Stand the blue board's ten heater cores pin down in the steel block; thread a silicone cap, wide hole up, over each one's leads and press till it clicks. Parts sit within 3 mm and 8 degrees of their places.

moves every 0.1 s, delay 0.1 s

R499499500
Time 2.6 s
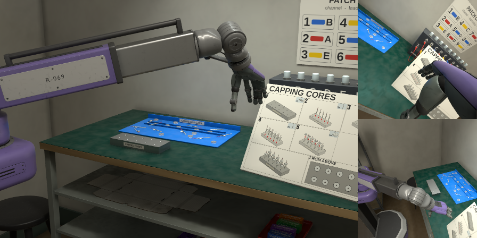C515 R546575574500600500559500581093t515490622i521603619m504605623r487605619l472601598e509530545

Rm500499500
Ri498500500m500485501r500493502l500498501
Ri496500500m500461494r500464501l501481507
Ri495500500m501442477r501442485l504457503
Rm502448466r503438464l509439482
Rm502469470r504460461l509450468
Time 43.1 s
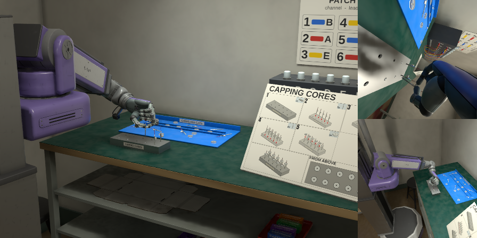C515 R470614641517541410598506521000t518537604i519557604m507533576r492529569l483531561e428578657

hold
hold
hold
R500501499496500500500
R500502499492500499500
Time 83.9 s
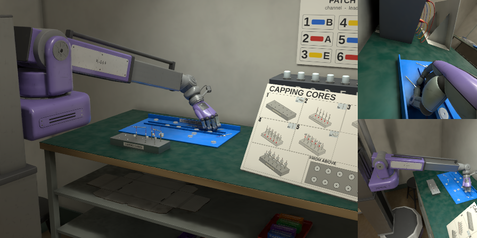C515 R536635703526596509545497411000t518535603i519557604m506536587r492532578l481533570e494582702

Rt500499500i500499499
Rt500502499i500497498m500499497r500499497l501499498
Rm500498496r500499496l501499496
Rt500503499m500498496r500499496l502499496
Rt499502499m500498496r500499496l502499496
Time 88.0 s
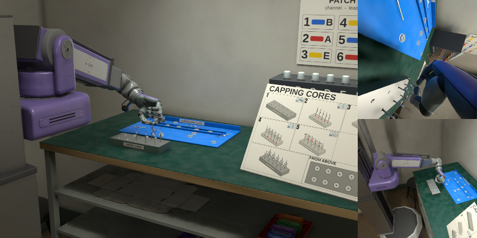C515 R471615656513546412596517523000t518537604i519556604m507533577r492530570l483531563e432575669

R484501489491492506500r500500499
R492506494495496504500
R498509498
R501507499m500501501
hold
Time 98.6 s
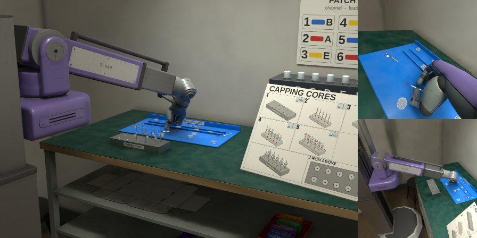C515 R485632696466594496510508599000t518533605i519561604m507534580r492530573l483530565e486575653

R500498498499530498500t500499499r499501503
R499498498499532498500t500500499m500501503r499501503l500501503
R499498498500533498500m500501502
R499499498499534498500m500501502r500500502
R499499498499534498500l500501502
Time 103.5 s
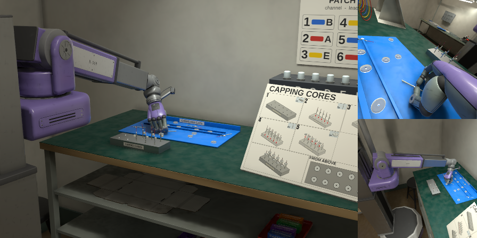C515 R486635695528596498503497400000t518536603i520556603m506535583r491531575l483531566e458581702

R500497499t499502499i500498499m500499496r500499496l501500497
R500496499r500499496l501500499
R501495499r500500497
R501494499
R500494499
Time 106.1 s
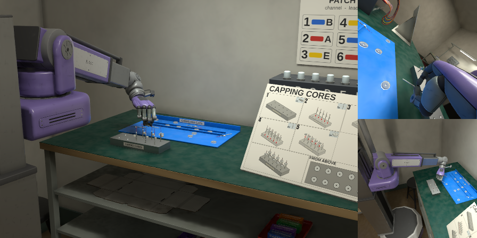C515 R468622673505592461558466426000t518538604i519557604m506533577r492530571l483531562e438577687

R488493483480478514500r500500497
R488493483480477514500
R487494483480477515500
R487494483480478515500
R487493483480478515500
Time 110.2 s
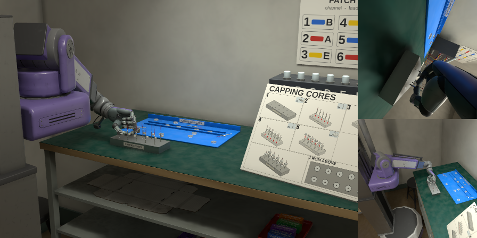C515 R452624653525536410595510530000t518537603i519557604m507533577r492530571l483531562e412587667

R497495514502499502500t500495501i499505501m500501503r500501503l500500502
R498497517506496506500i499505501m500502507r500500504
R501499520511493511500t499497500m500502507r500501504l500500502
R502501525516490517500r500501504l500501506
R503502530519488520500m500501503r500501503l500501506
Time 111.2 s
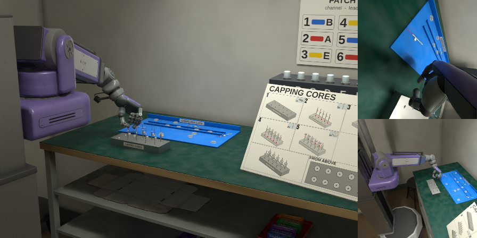C515 R452626682515583447568531566002t517532604i518563605m507536586r491531578l482532570e425566664

R504503534523487523500
R503503534522487523500
R503503533522487522500
R504503532522488522500
R504502530521489520500
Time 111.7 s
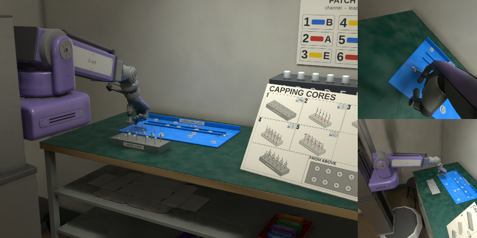C515 R452629702485598483538521590002t517532604i518563605m507536586r491531578l482532570e445568662

R503503524517491516500
R502505516511494512500
R501507507506497506500
R501508502503499502500
R500505499
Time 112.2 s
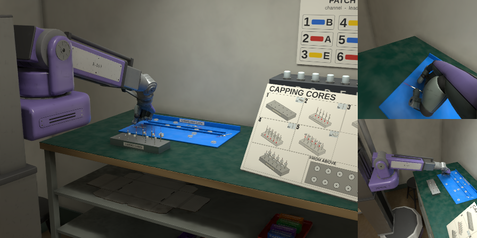C515 R453631712466594501523507597002t517532604i518563605m507536586r491531578l482532570e455575663

hold
hold
hold
R502499499500499501500
R502500498500497501500
R502503498
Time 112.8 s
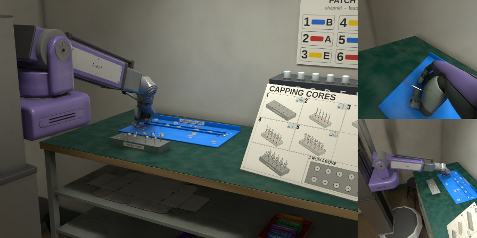C515 R453632712465594501522507597002t517532604i518563605m507536586r491531578l482532570e457576663

R501506499
R500506500
R500505499
hold
hold
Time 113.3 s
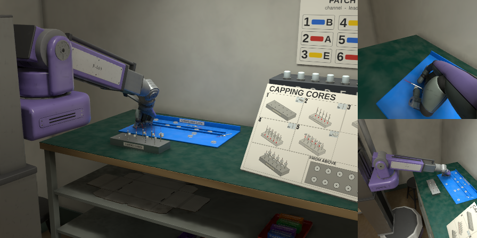C515 R454635712465594501521507598002t517532604i518562604m507536586r491531578l482532570e457578663

Rm500500501
hold
Rt500502500i500499500
Rt500505500i500496500
hold
Rt500504500i500496500
Ri501496499
Ri500498500
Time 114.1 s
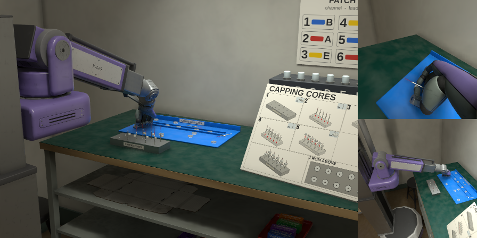C515 R454635712465594501521507598000t517537604i519558604m507536587r491531578l482532570e457578663

Rt500499499i500498499m500500499r500500499
Rt500500498m500499496r500499496l501499497
Rt501502498i501496498m500498496l501499496
R500498500i500498499m500498496r500499496
R500497500t500502499m500498496r500499496l501500497
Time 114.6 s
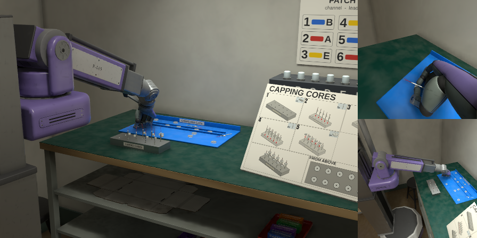C515 R453635712465594501521507598000t518537604i519557603m507534583r491530575l483531566e457578664

R500497499m500499496r500499496
Rr500499496
R500498499m500500498r500500497
hold
hold
hold
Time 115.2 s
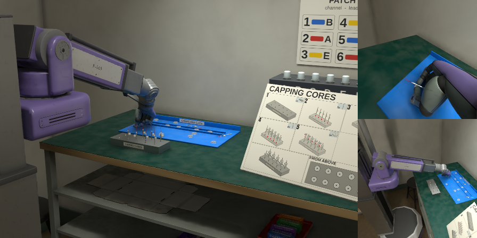C515 R453634712465594501521507598000t518537604i519557603m507534579r492530571l483531563e457578663

R501496499
R501492499
R501488499
R501486497500498500500
R502490492500493500500
R504495486500486500500
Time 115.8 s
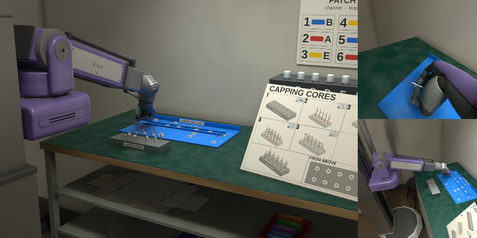C515 R454630711465594500518507598000t518537604i519557603m507534579r492530571l483531563e458573663

R508498479500479500500
R509499474500474500500
R509501475500475500500
R507504481500480500500
R505509488500487500500
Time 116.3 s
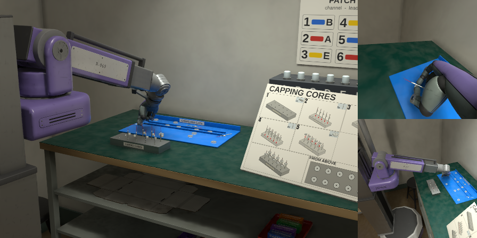C515 R457630700468594487480507598000t518537604i519557603m507534579r492530571l483531563e469574660

R502512494m500500499r500500498
R501510497499498501500
R500507498
R500503499500500500500
hold
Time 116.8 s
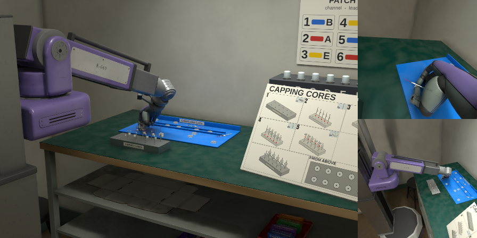C515 R458635697469594484471507595000t518537604i519557603m507534578r492530571l483531563e471578661

hold
Rt500501499r500500499
R500498500i500499500
R500494500t500499500i500501500r499500500l499500500
R500492499r499500500l499500500
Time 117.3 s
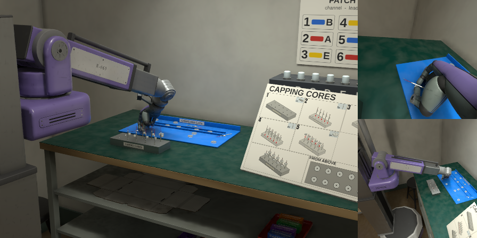C515 R458634698469594484471507596000t518537604i519557604m507534578r492530571l483531563e471578661

R501492499500504500500t500498500i500501500r500500499l501500500
R501494500500509499500t500497500i499504501m500501503r500500502l501500502
R501496500500516499500t500496500i499505501m500501505r500501503l500501502
R501498499500524499500m499502507r500500504l499501504
R501498499500530498500r500501503l500501504
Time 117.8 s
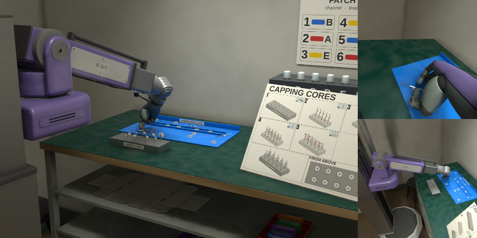C515 R459631698467594491494507600001t518533604i518562604m507535583r491530574l482532565e466575656

R501498499499532498500r500501503l500501505
R501498499499533498500m500501502
R500498499500534497500r500500502
R500499499500534497500
R499499499499534497500l500500501
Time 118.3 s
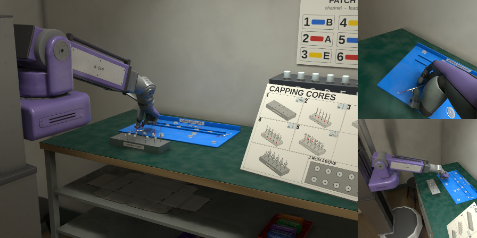C515 R459631698471595509553508585002t518532604i518563605m506536586r491531578l482532570e450573648

R499499499499534498500
R499498500500534498500
R499498500500534497500
R499498500499534497500
R499498500499534497500
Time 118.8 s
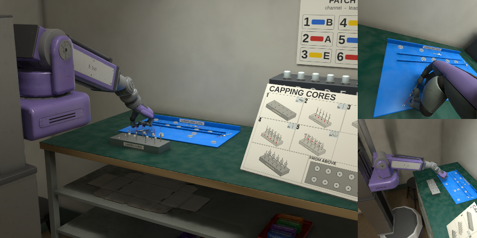C515 R459631699484596522592507538002t518532604i518563605m506536586r491531579l482532570e434572652

R500498500499535497500
R500498499499534497500
R499499499499534497500
R499499499499534498500
R499499499499534498500
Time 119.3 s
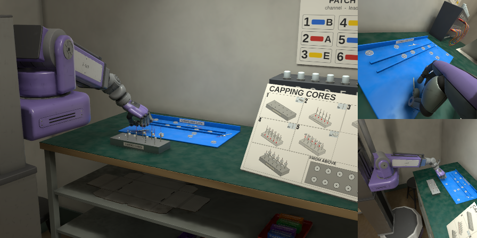C515 R459630699504597526597503476002t518532604i518563605m506536586r491531579l482532570e424573666

R499499499498535498500
R499499499498535498500
R499499499498534498500
R499499499499534498500
R500499499499533498500
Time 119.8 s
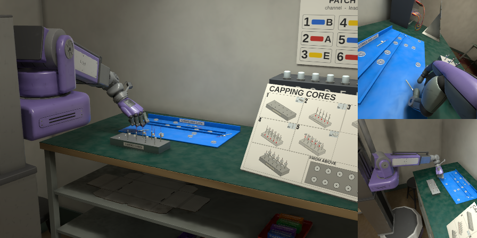C515 R459630698521596516564499423002t518532604i518563605m506536586r491531579l482532570e423575685

R500499499499531499500
R500500499498526500500
R500502498498518500500
R500505498499510500500
R500507498
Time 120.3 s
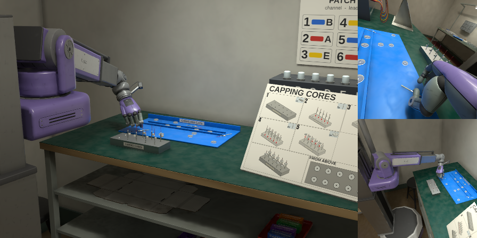C515 R459631697527596505529497404002t518532604i518563605m506536586r491531579l482532570e429577697

R500505499
R500502499
hold
hold
R499499499500499500500
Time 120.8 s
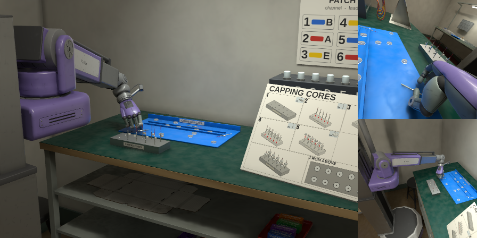C515 R459633697527596505529497404002t518532604i518563605m506536586r491531579l482532570e429578697

R498499500500498500500
R498502500
R499505499
R500506499
R501505499
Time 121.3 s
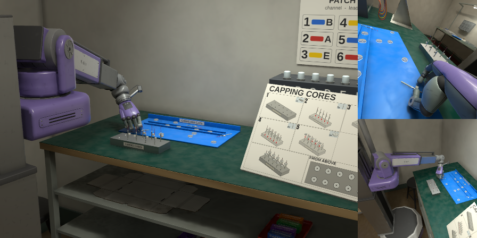C515 R458635697527596505531496405002t518532604i518563605m506536586r491531579l482532570e428580697

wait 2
Rt499501501i500498500
Rt500504501i501495499
hold
Rt500504501i501495499
Ri500496499
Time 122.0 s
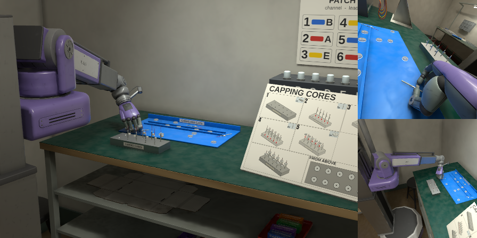C515 R458635698527596505530497405000t518536603i519559604m506536586r491531579l482532570e428580697

Rt499502501i500496499
Rt499498500i500499499r500500499
Rt500501498i501497498m500499497r500499497l501500498
Rm500498496r500499496l502499496
R500499499t500502499i501497498m500498496r500499496
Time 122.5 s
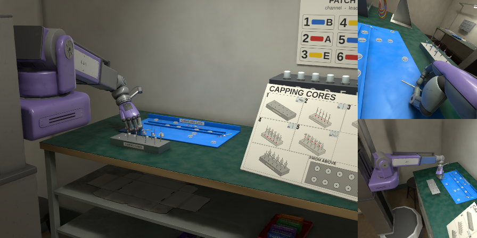C515 R458635697527596505530496405000t518536603i519557603m506536585r492531577l482532569e428581697

R501498499m500498496r500499496l501499496
R501497499i500497499m500498496r500499496l501499496
Rt499501499m500499496r500499496
R500496499r500500497
R500495499l500501500
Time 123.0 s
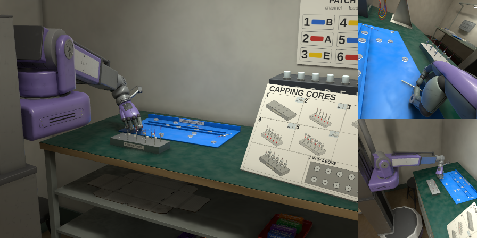C515 R458635697527596505530496405000t518537604i519557604m506533579r492529572l483531563e428580697

R500494499r500501498
R501494499
R501496499
hold
hold
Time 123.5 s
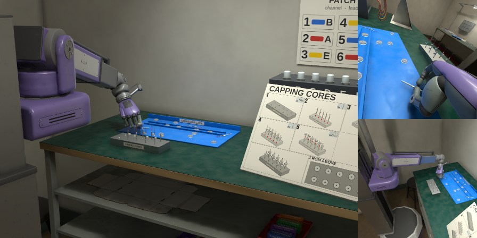C515 R458632698527596505530496405000t518537604i519557604m506533578r492530571l483531563e428578697

R500497499
R500494498500499500500
R500494496497497501500
R501494493494494504500
R501493489488489507500
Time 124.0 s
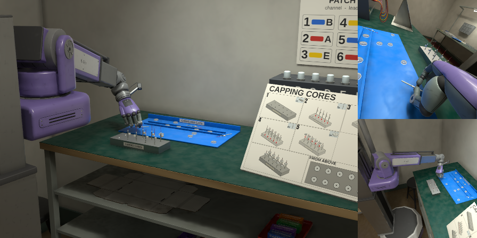C515 R458630696524597502535493407000t518537604i519557604m506533578r492530571l483531563e428577696

R501492484483485509500
R500491482480482510500
R500491480479481511500
R500491479478480512500
R501491480478480512500
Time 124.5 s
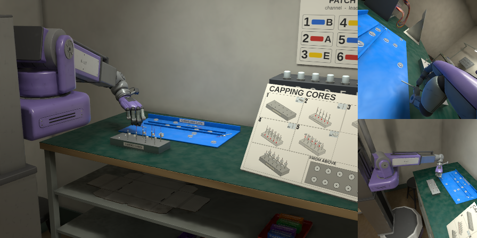C515 R457626686509596472566473430000t518537604i519557604m506533578r492530571l483531563e427577693

R501490481478480511500t500502499m500500499r500500498
R500490480478480511500r500500497l501500500
R500490480478480512500t500503498i501496497m500500498
R500491480478480512500i501496498l501500499
R500491481479480512500
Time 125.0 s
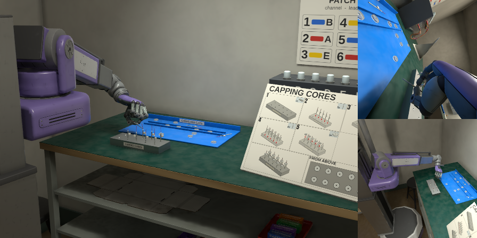C515 R457620674506579439591471472000t518537604i519556604m506533577r492530570l483531562e423578687

R500491481479480511500
R501491480478480511500
R501491480478480511500
R500492482479481511500
R500493484482483510500
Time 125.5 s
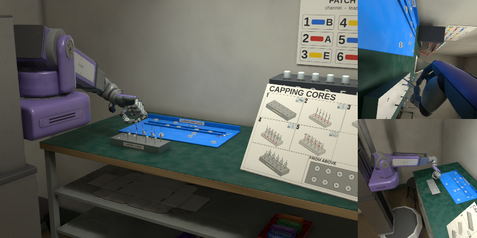C515 R457615664519552417598490516000t518538603i519557604m506533576r492530569l483531561e417579676

R500497487486487508500
R500501490491492505500
R501506495495496503500t499501499
R501508498m500500501l500500502
R501506499r499500500
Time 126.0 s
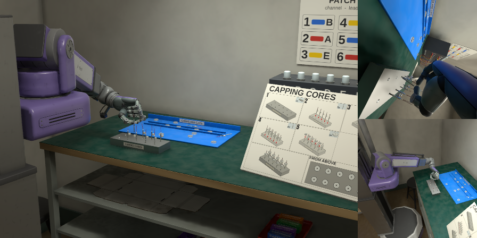C515 R458616660527540413595502530000t518538603i519557604m507533576r492530569l483531561e415581671

hold
Rm500500501
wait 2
R501501497497500501500
R502503495494500502500
R502503496
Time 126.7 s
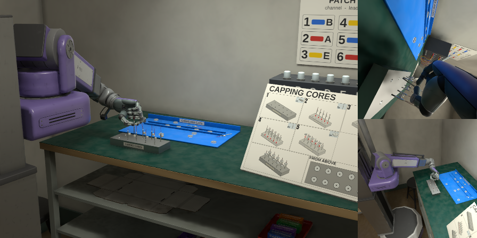C515 R458617659526538411595504530000t518538603i519557604m507533578r491530570l483531562e416583671

R501502498
R500502499
R500503499
R500503499
R500503500
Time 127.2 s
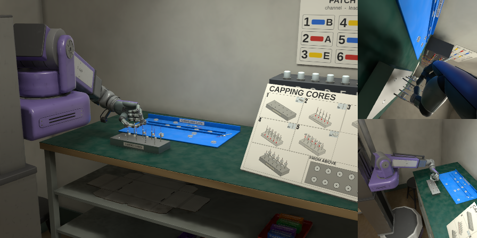C515 R458618658526536411595505530000t518538603i519557604m507533578r491530570l483531562e416584671

R500503501
R500503503
R499502504
R499501504
R500503502
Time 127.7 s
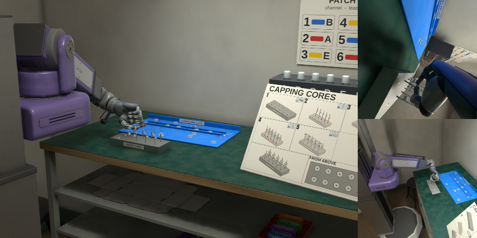C515 R457620660526536411595505530000t518538604i519557604m507533578r491530570l483531562e415586673

R500507500
R500508499
R501507499
R501504499
R501501499500500500500
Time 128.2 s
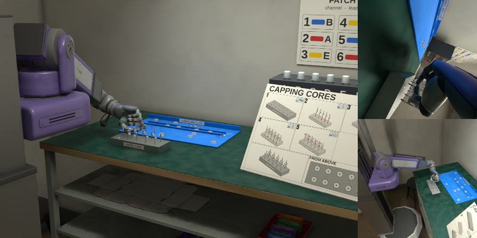C515 R457624661526536411595505530000t518537604i519557604m507533578r491530570l483531562e416589674

hold
hold
R500499500t500501500i500498499r500500499
R500499501t501500500i499500500r500500499l499500500
R499498504t500499500i500501500r499500500l500500499
R498497506r499500500l501500500
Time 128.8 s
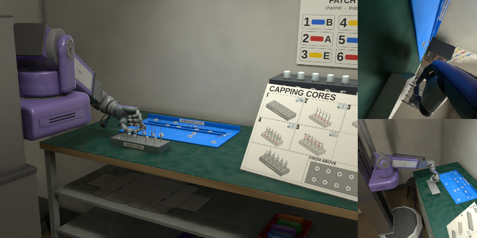C515 R457624661526536410595505530000t518537604i519557604m507533578r492530570l482531562e415589675

R499495509501501500500t499498500i500501500r500500501l501500500
R502494511502502499500t500496500i500505501m500501503r500501503l500501502
R512496510506506496500t500493501i499507501m500502504r501500504l500501504
R523499507511511494500t500495500m500503505r500500505l500501507
R534501505517516492500t500498500m500502506r500501505
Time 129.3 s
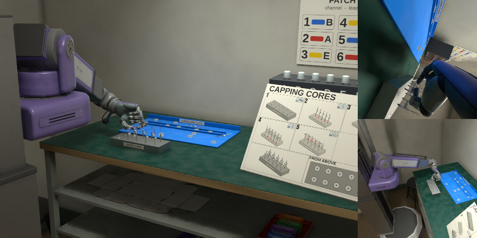C515 R460622666522541411597500523002t518532604i519563605m507535581r491530573l482532564e421587681

R542502505520520490500m500501503r500501503l500500504
R546502505522521489500m500501502l500500503
R546502505522521488500m500500502
R545501506522521488500
R546502506522522488500
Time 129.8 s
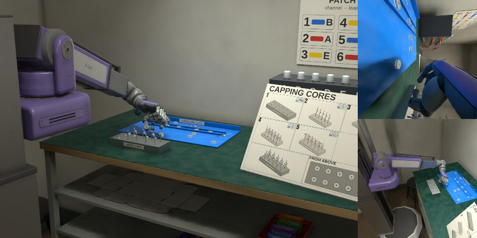C515 R482624670502570428596479482005t518531604i518565605m507536586r492531578l482532570e448583687

R546502505522521488500
R545502505522521488500
R544501506522521489500
R545501506522521489500
R546502506522521488500
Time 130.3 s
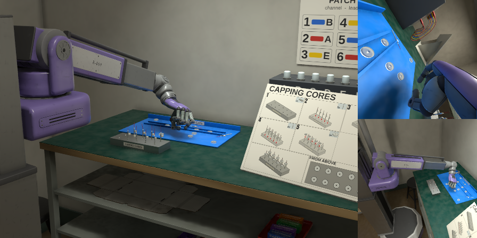C515 R506627675497593463574478437005t518531604i518565605m507536587r492531578l482532570e475577687

R545502506522521488500
R546502506522522488500
R545502506522522488500
R544502506522521488500
R540502505520519490500
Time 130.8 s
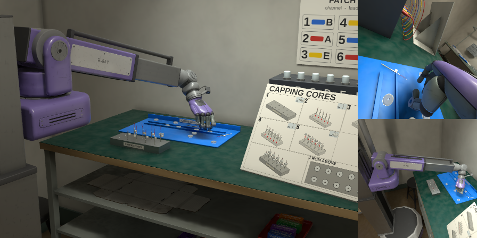C515 R531629680511599501538497408005t518531604i518565605m507536587r492531578l482532570e498573684

R532502504516515492500
R521503503511510494500
R511506501506505496500
R504508500
R500505499
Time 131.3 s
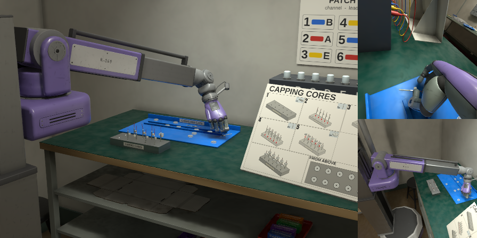C515 R545631682524595518519514403005t518531604i518565605m507536587r492531578l482532570e507575681

R499501499500500500500
hold
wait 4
R499498499
hold
hold
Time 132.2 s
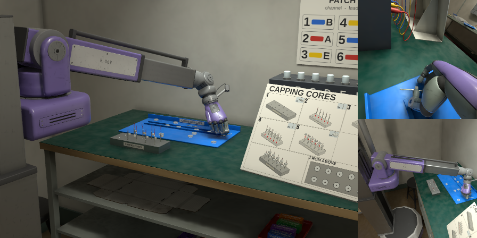C515 R544632682524595518519514403005t518531604i518565605m507536587r492531578l482532570e507575681

hold
R499503499
R499506499
R499506499
R500505499
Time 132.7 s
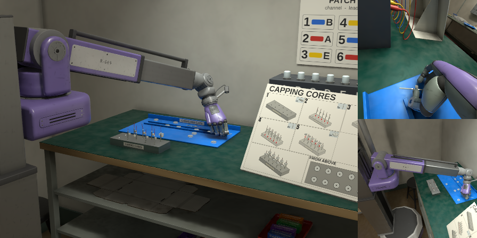C515 R544634682524595518519514403004t518531604i518565605m507536587r492531578l482532570e506577681

hold
R500501500501500500500
Ri499502501
hold
Rt500502500i500499501
Rt500505500i500496500
hold
